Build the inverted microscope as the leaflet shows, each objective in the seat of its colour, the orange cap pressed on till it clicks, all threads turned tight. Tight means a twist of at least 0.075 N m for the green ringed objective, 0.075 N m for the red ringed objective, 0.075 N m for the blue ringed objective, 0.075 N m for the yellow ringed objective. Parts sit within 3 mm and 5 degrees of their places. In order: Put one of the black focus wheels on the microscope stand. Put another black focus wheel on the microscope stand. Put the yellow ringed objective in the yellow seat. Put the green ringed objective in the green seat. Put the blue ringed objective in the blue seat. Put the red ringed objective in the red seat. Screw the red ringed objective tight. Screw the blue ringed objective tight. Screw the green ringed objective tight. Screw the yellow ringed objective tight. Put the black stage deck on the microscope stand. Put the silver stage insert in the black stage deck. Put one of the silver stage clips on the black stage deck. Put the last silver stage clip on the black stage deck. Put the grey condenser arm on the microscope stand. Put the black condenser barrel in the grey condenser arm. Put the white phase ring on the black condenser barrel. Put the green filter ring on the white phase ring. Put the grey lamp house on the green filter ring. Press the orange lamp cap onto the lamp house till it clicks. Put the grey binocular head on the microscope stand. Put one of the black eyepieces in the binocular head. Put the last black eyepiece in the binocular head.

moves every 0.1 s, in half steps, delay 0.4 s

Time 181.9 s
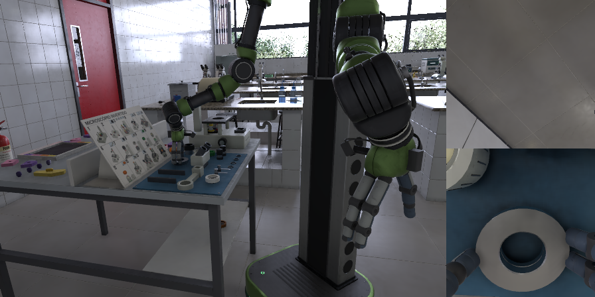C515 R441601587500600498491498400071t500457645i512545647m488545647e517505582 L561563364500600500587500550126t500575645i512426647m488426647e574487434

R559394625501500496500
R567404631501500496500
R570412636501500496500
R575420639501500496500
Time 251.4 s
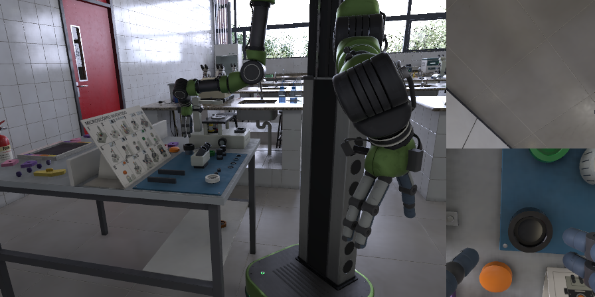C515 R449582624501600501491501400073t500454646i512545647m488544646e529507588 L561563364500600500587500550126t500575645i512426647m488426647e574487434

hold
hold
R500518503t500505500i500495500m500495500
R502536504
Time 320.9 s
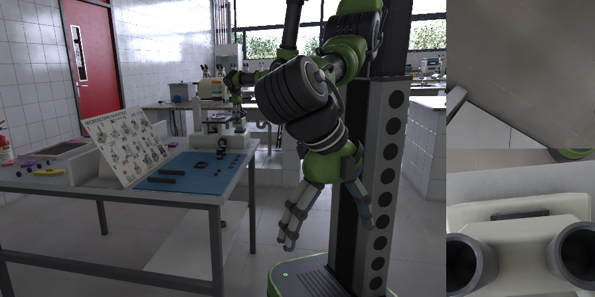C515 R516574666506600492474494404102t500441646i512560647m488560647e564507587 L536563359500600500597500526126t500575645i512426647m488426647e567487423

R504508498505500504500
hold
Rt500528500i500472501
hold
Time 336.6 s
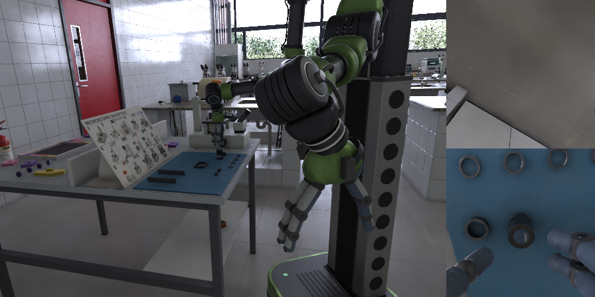C515 R488585597498600497474497404046t500468645i512531647m488531647e569508579 L536563359500600500597500526126t500575645i512426647m488426647e567487423

hold
R502518501t500505500i500495500m500495500
R502536501
R502550501i500495500m500495500
R500550500t500505500i500495500m500495500
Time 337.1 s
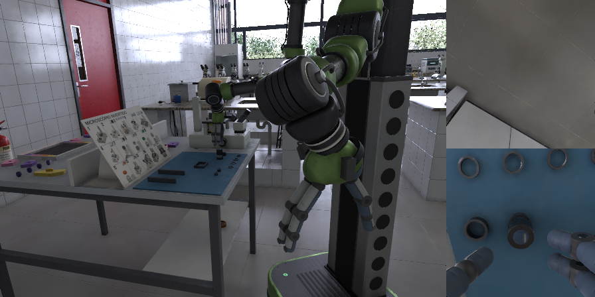C515 R488585597499600497474496404046t500468645i512531647m488531647e568508579 L536564359500600500597500526126t500575645i512426647m488426647e567487423

R500542500t500505500i500495500m500495500
R500532503i500495500m500495500
R502522501t500504500i500495500m500495500
Rt500504500i500495500m500495500
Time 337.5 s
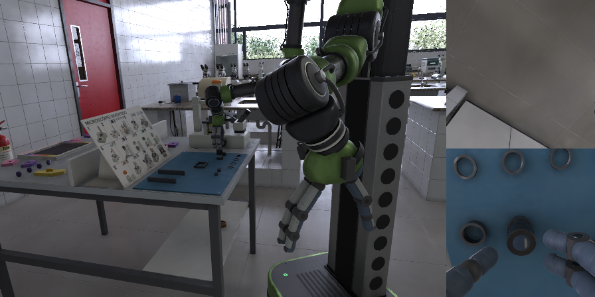C515 R488590597499600496474496404037t500472645i512527646m488526647e566508579 L536563359500600500597500526126t500575645i512426647m488426647e567487423

R502506501t500504500i500495500m500495500
Rt500499500i500495500m500495500
Rt500504499i500497499m500497499
Rt500512496i500492497m500491497
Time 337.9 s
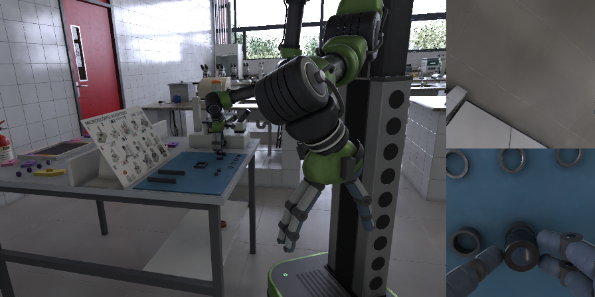C515 R488596597499600496474496404026t500477645i512521646m488521647e564508579 L536563359500600500597500526126t500575645i512426647m488426647e567487423

Rt500521491i500487494m500486494
Rt500521491i500485494m500485494
R500496503t500521491i500484494m500484493
R502488501t500519492
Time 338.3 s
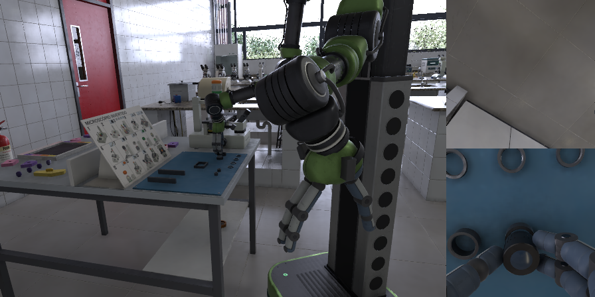C515 R488596597499600496474496404023t500478645i512518647m488518647e564508579 L536564359500600500597500526126t500575645i512426647m488426647e567487423

R505476504
R507460508499500502500m500484494
R514442518499502504500t500514495i500488496m500488496
R525422534498506509500m500489496
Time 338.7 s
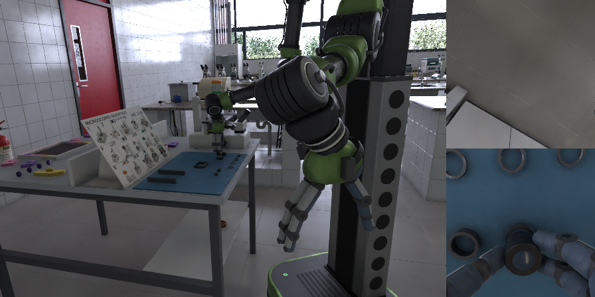C515 R488596597499600496474496404020t500481644i512519646m488518646e564508579 L536563359500600500597500526126t500575645i512426647m488426647e567487423

R540408550498510513500m500488496
R554402568496512515500t500516494i500486495m500486495
R564400581498512516500t500518493i500484494m500484494
R568404589497514518500t500519492i500483494
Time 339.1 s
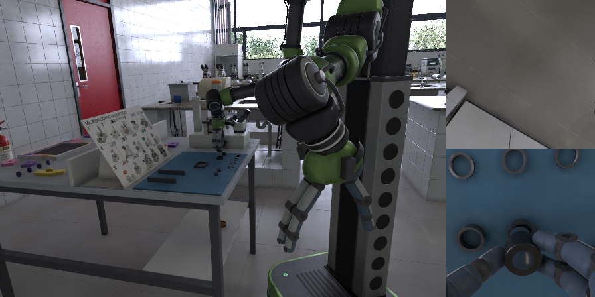C515 R489589599497600496473496404020t500481644i512519646m488518646e570508579 L536564359500600500597500526126t500575645i512426647m488426647e567487423

R573408593498514519500
R575416597498516519500
R579422602500516520500
R582430604500516520500
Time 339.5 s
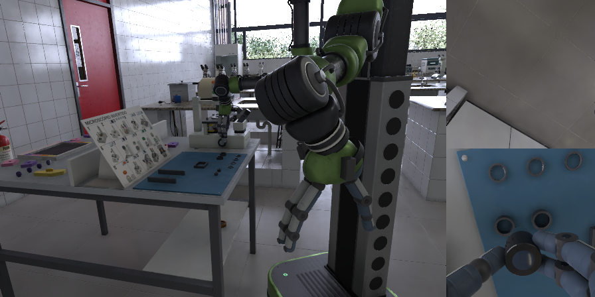C515 R497573609488599495468491406020t500481644i512519646m488518646e583507576 L536563359500600500597500526126t500575645i512426647m488426647e567487423

R584440608502516521500
R586452612502518521500
R583468613502518521500
R577484608502518521500
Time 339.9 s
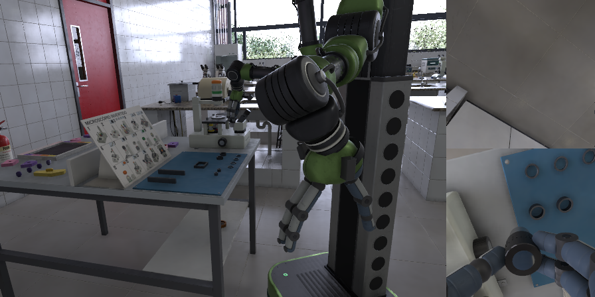C515 R509560625477597495461486409020t500481644i512519646m488518646e589505567 L536563359500600500597500526126t500575645i512426647m488426647e567487423

R561496591503514520500
R542504567502512514500
R525506544503508510500
hold
